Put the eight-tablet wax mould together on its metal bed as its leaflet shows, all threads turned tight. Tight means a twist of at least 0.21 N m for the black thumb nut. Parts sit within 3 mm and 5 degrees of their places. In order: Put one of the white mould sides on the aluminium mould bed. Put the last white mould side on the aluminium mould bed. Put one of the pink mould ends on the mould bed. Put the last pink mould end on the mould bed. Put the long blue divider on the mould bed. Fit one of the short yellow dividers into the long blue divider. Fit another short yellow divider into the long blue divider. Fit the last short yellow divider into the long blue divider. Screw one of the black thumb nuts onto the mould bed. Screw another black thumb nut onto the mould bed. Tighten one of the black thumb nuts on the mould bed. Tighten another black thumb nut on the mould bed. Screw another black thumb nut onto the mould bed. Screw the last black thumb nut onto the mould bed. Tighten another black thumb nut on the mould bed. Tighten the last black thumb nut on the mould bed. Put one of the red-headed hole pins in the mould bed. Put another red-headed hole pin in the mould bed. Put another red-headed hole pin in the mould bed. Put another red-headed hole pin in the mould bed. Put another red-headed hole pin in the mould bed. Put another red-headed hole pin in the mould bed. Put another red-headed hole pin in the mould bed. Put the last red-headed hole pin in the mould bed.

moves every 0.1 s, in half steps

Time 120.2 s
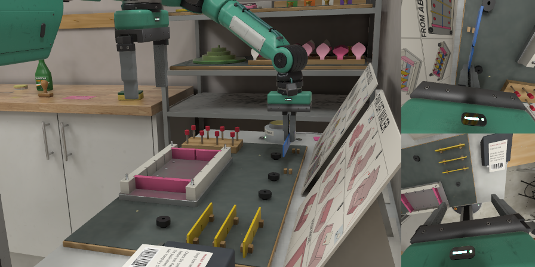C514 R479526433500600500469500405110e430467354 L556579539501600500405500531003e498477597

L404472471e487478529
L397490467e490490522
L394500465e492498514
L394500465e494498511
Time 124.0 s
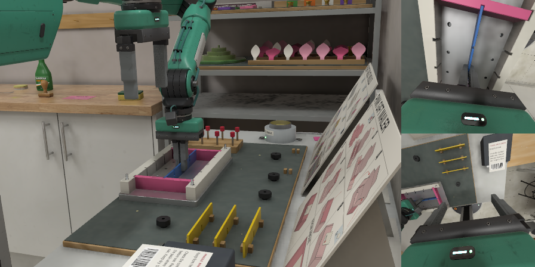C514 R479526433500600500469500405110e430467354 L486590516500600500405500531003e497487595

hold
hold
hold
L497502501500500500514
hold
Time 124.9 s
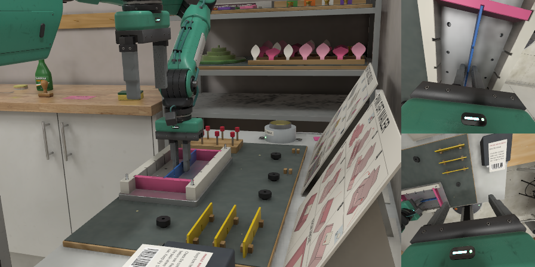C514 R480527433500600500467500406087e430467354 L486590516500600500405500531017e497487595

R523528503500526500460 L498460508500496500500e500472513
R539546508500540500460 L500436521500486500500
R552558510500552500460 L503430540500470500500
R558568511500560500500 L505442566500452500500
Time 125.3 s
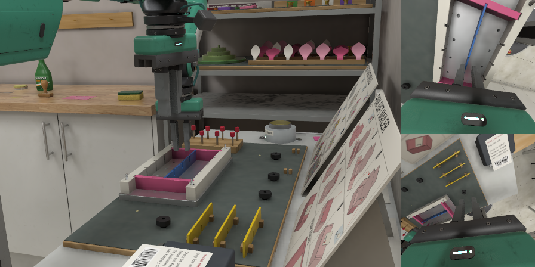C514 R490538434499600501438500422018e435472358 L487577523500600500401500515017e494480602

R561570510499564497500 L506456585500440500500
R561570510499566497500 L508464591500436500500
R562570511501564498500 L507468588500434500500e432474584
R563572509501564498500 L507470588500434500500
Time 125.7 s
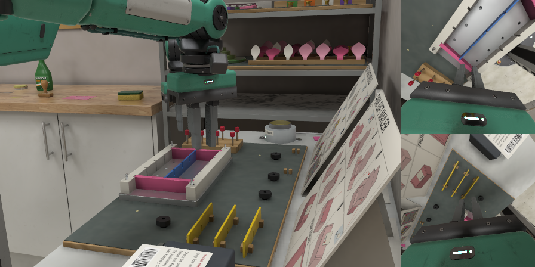C514 R504554437499600501408499460018e442482366 L489569542501600500406501466017e480474623

R562572507499566497500 L508470586500434500500
R562570507498566499500 L507470588502434501500
R561570508501562498500 L507470588502436501500
R560574507501560498500 L507468588500436500500
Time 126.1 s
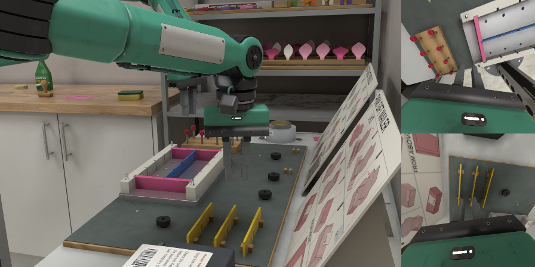C514 R517570438499600501400499508018e448492377 L491563562500600500434500425017e460471639

R549572506499552497500 L506470581500440500500
R534566505499536497500 L505474571500446500500
R520552502501520498500 L503480554500458500500
R507534499501508498500 L502486535502472501500
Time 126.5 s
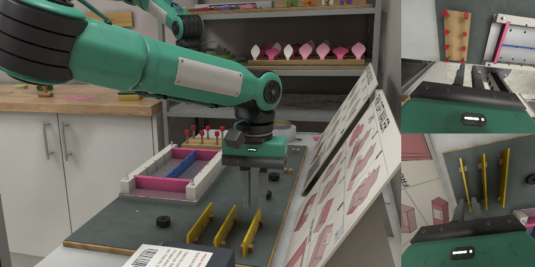C514 R524584439499600501405499531018e452501387 L492558576500600499465500406017e443470647

R501518498 L499492518503486499500
L499496506501494498500
hold
hold
hold
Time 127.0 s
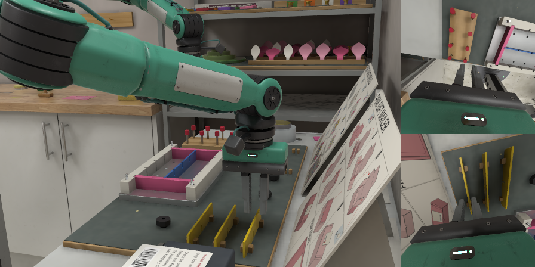C514 R524586439500600501405500531018e452502387 L492558578500600500470500405017e441470648

hold
R496498498
R495496497 L497496496
hold
hold
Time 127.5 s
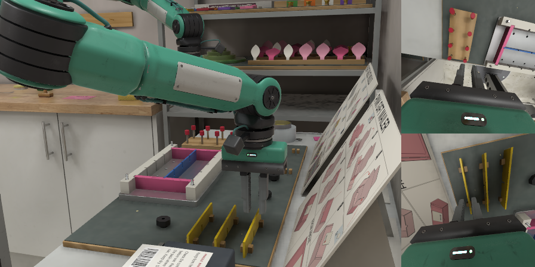C514 R524585439500600501405500531018e451502387 L492558577500600500470500405017e441470648

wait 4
R496506498
R496516498
R498528499
R498532499
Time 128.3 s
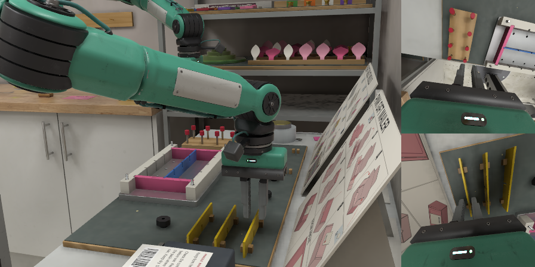C514 R524589439500600501405500531018e451504388 L492558577500600500470500405017e441470648

R497526501
R498516499500500500483
L496498498
hold
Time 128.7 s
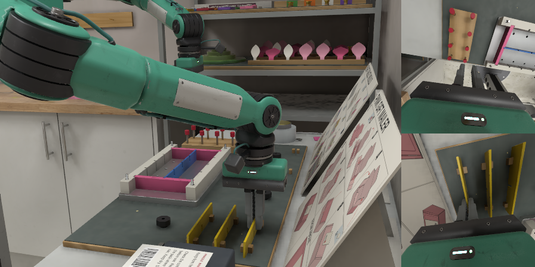C514 R524593439500600500405499531003e451506390 L492558577500600500470500405017e441470648

hold
R496496498
R496486498
R498472499
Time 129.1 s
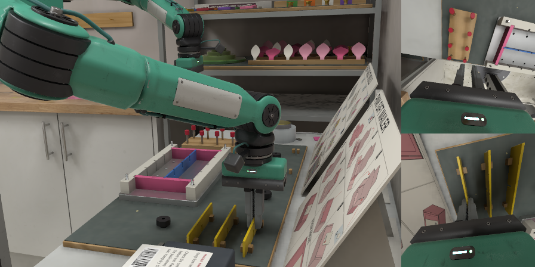C514 R524592439500600500405500531003e451505389 L492558577500600500470500405017e441470648

R497446501500502500500
R492426507500506500500e507460483
R479428527500522500500
R463444551500538500500
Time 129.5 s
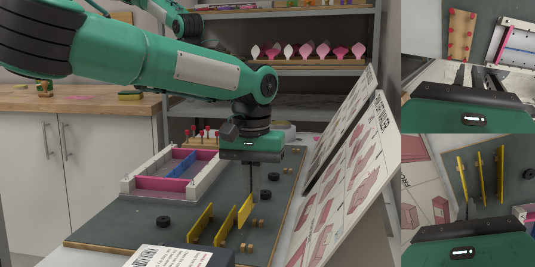C514 R522579442500600500408500539003e452498385 L492558577500600500470500405017e441469648

R458468566500548500500
R455488571500552500500
R455498571500552500500
R454498573502554501500
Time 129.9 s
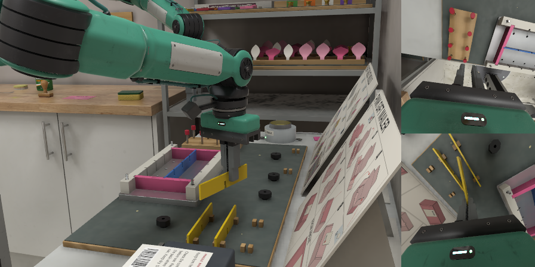C514 R513575457500600500428500570003e453499388 L492558577500600500470500405017e441469648

R455498571502554501500
R452498572500554500500
R452498572500554500500
R455498571500554500500
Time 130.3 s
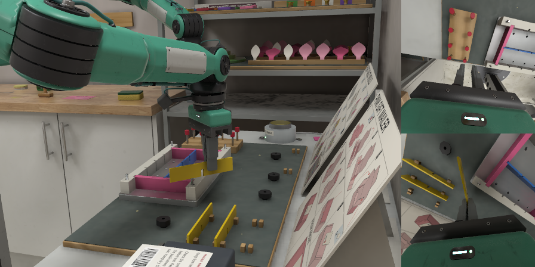C514 R503575473500600500462500593003e455504395 L492558577500600500470500405017e441469648

R455498571500552500500
R454498573500554500500
R455498571502554501500
R456500569500552500500
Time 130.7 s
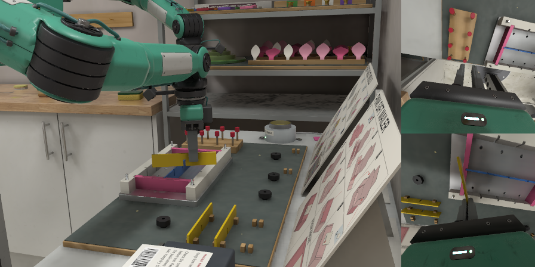C514 R494575489500600500502500600003e456510405 L492558577500600500470500405017e441469648

R459508562500546500500
R465516552501538498500
R477520531503526499500
R490518510
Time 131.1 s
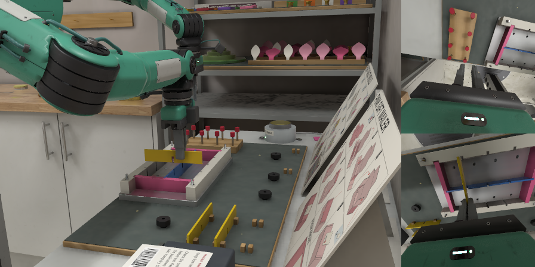C514 R487578501500600501530499595003e455516413 L492558578500600500470500405017e441469648

R497510501500502500500
R498502499
hold
hold
hold
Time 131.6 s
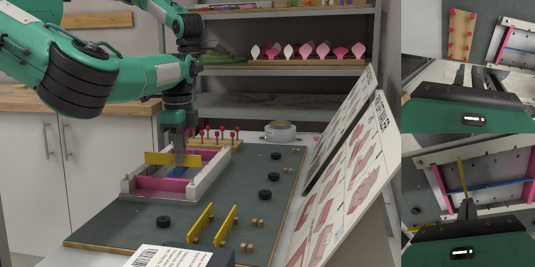C514 R487580501500600500531500595003e455517414 L492558577500600500470500405017e441469648

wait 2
R496504498
R496510498500502500500
R496512498
R496512498
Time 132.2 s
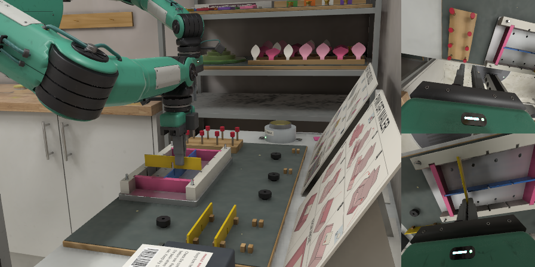C514 R487582501500600500532500595003e454518414 L492558577500600500470500405017e441469648

R498512499
R498514499
R496522498
R496530498
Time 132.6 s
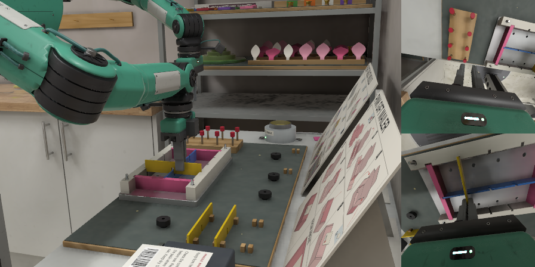C514 R487586501500600500532500595003e453520414 L492558577500600500470500405017e441469648

R498526499
R498518499
R498508499
R498500499500500500500
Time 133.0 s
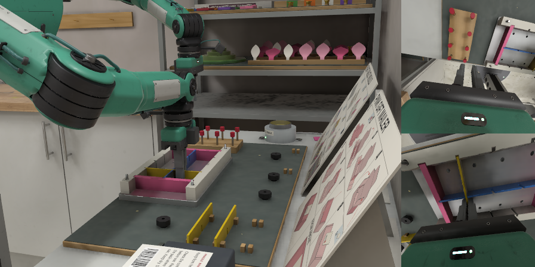C514 R487590501500600500532500595003e452521415 L492558577500600500470500405017e441469648

hold
hold
R498500499500500500514
hold
hold
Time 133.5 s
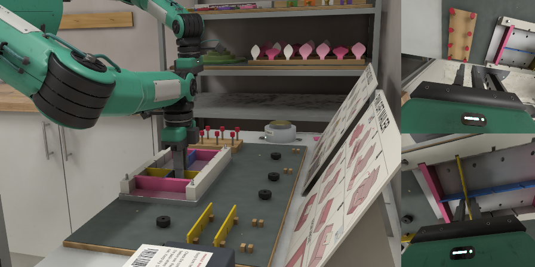C514 R487590501500600500532500595017e452521415 L492558577500600500470500405017e441469648

hold
R496492498
R496482498
R498462495500498500500
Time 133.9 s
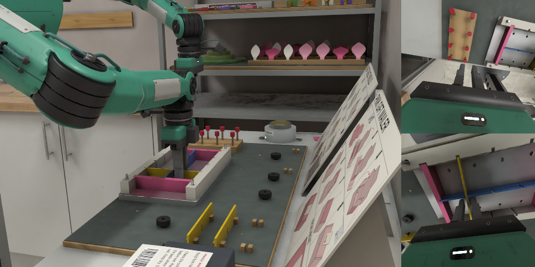C514 R487589501500600500532500595017e453521415 L492558577500600500470500405017e441469648

R501438489500492500500
R511438472500478500500
R522460443500456500500
R530480423500442500500
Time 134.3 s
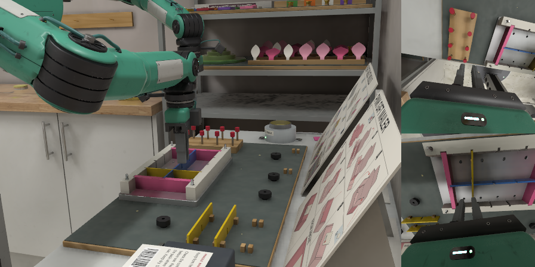C514 R490578494500600500514500599017e455513408 L492558578500600500470500405017e441469648

R531492417500438500500
R531498417500436500500
R530500419500436500500
R532498420500436500500
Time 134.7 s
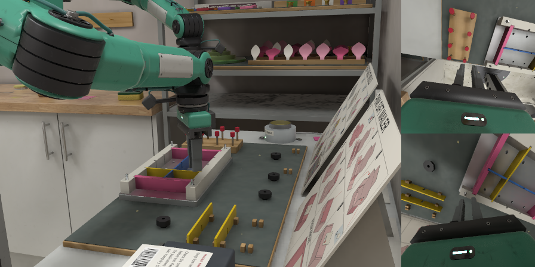C514 R497577476500600500467500594017e454506395 L492558577500600500470500405017e441469648

R532498420500436500500
R534498416500436500500
R533498418500436500500
R533500418500436500500
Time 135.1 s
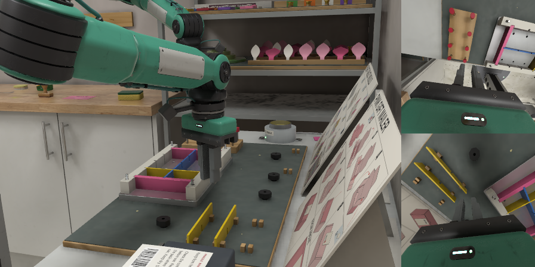C514 R505577458500600500427499568017e451500385 L492558577500600500470500405017e441469648

R531504417500438500500
R526514430500446500500
R517534452500462500500
R509540475500478500500
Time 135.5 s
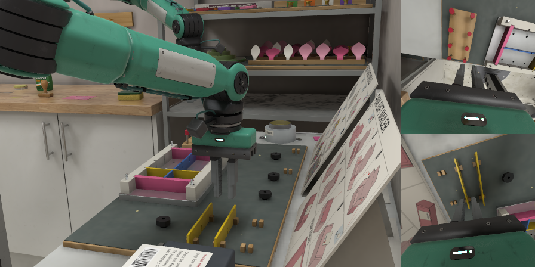C514 R511581444499600500406499535017e449498380 L492558577500600500470500405017e441469648

R503530490
R499516497
hold
R496500500
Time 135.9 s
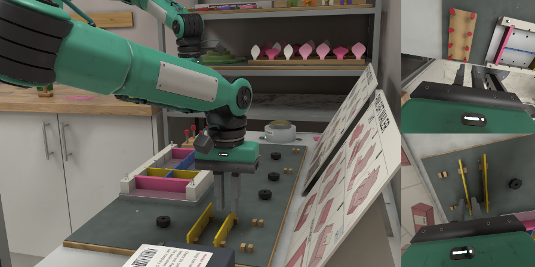C514 R512586442499600500405499531017e448500381 L492558577500600500470500405017e441469648

hold
hold
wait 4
R500506500
R503516499
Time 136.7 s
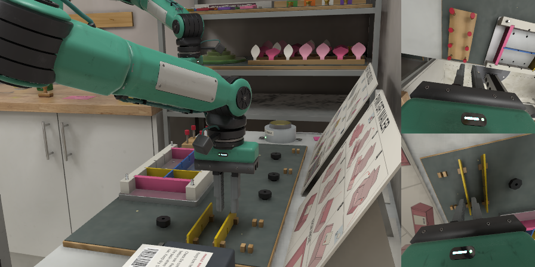C514 R512586443499600500405499531017e448501381 L492558577500600500470500405017e441469648

R500526500
R500530500
R498524499499500497500
R498514499499500497483
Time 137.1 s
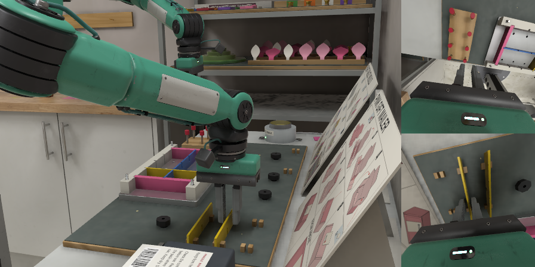C514 R512592443500600500405500531017e448504384 L492558577500600500470500405017e441469648

R496506498
hold
hold
R498498499
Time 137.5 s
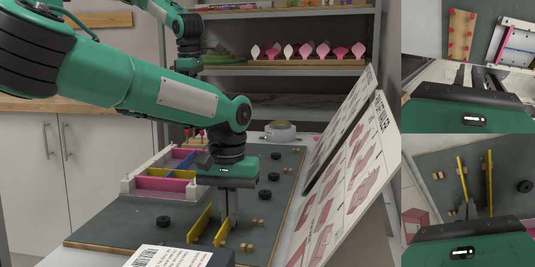C514 R512593443500600500405500531003e448504384 L492558577500600500470500405017e441469648

R498488499
R498472499
R497444501500502500500
R493426508500506500500
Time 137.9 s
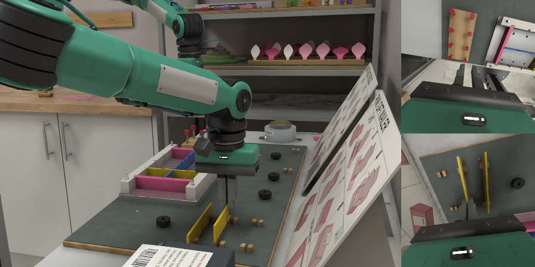C514 R512585443500600500405500533003e449501382 L492558577500600500470500405017e441469648

R486428534500522500500
R479446559500538500500
R476470578500548500500
R474490581500552500500
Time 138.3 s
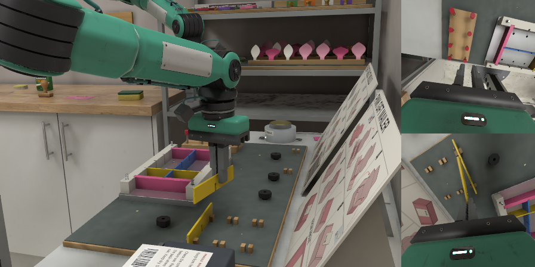C514 R508576457500600500419500559003e452498385 L492558577500600500470500405017e441469648

R471498582500554500500
R471498582500554500500
R471498582500554500500
R473498583501554498500
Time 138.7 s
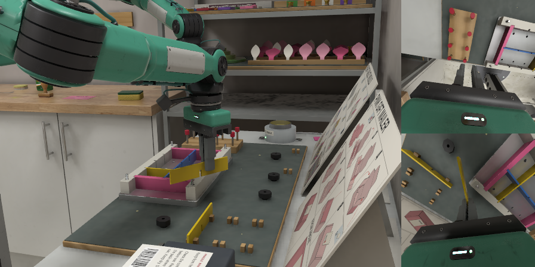C514 R502576475499600499449500586003e455503395 L492558577500600500470500405017e441469648

R474498581501554498500
R474498581500554500500
R471498582500554500500
R473498583501552498500
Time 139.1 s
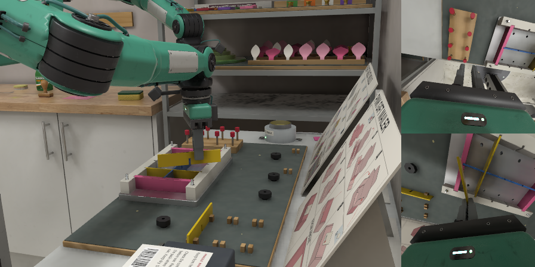C514 R497576494499600499488500599003e458508409 L492558577500600500470500405017e441469648

R471500582501552498500
R473500579501552498500
R477508572502548501500
R482516558502540501500
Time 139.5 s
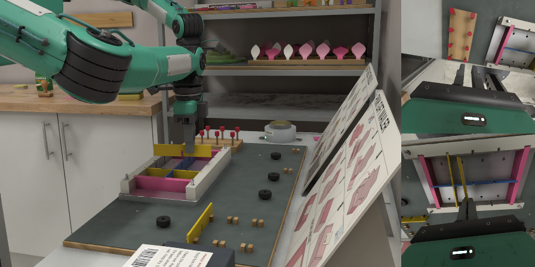C514 R492577511499600500524500597003e458513423 L492558577500600500470500405017e441469648

R486520534501524498500
R492518514
R497510501500502500500
hold
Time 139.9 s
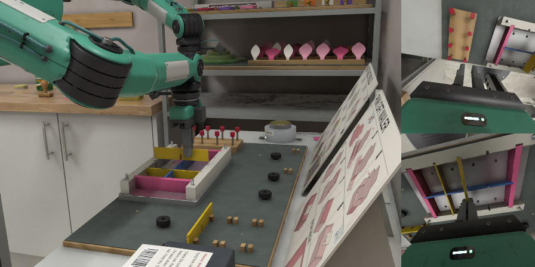C514 R491581514500600500532500595003e457516428 L492558577500600500470500405017e441469648

hold
hold
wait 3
R496502500
R496508500
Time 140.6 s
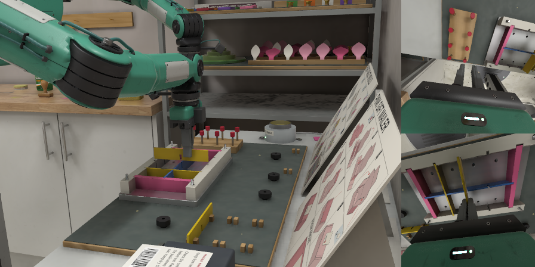C514 R491581514500600500531500595003e457516428 L492558577500600500470500405017e441469648

R496512500
R496512500
R498512499
R498514499
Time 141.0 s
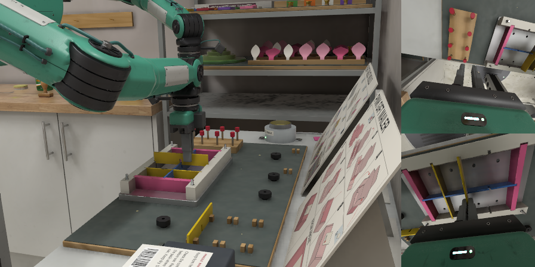C514 R491584514500600500531500595003e457517428 L492558577500600500470500405017e441469648

R496522498
R496528500
R498524499
R498516499
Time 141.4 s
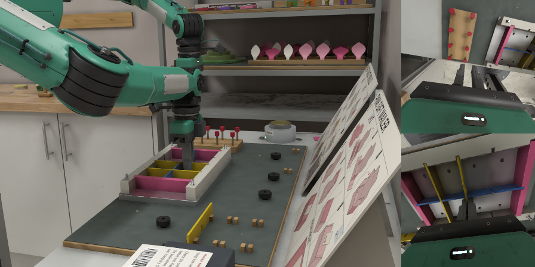C514 R491590514499600500531500595003e455520429 L492558577500600500470500405017e441469648

hold
hold
R496504498500500500514
hold
hold
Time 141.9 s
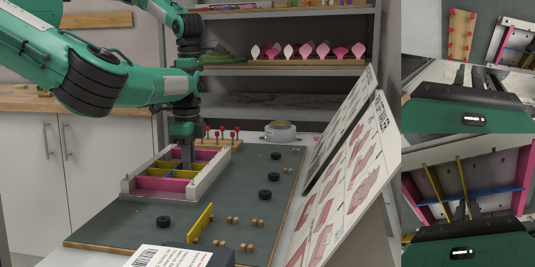C514 R491591514499600500531500595017e455520430 L492558577500600500470500405017e441469648

R498498499
R498490499
R498478499
R496460495500496500500
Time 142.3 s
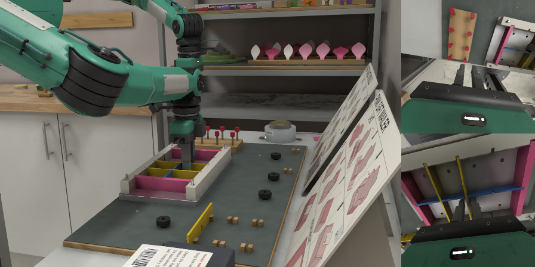C514 R491589514499600500531500595017e455519429 L492558577500600500470500405017e441469648

R493438492500490500500
R486434483500474500500
R479448472500454500500
R473466462500440500500
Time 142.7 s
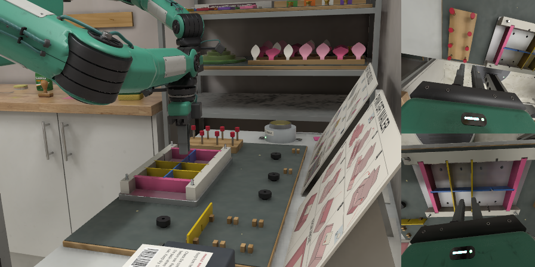C514 R489577511500600500512500599017e458513423 L492558577500600500470500405017e441469648

R472478460500434500500
R472484460499434502500
R473484462499436502500
R471484461500434500500
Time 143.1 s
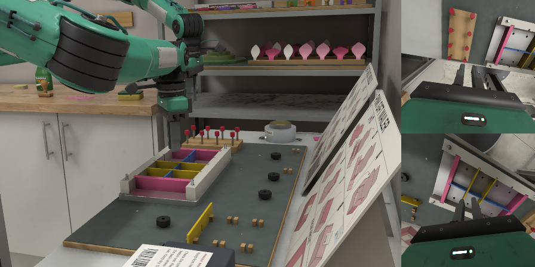C514 R483573503500600500463500593017e459507413 L492558577500600500470500405017e441469648

R471484461500434500500
R472486460499434502500 L498498492500504500500
R474486461501434503500 L498500478500508500500
R473484462502434501500 L500506454500514500500
